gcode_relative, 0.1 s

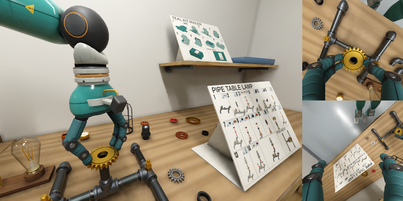R 461 -212 481, 0 0 -100, 0 100 0, 126, tips 0 -75 146, 12 74 147, -12 74 147. L 385 183 142, 0 -1 -100, -90 43 -1, 47, tips 0 34 145, 12 -31 147, -12 -31 147. Base. Head 14 15. Camera 199 23 312, 94 24 -25, 25 -97 0

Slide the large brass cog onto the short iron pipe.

T2 G91 G1 X-0.4 Y-0.1 Z-0.5 A0.0 B0.0 C0.0 S32.7
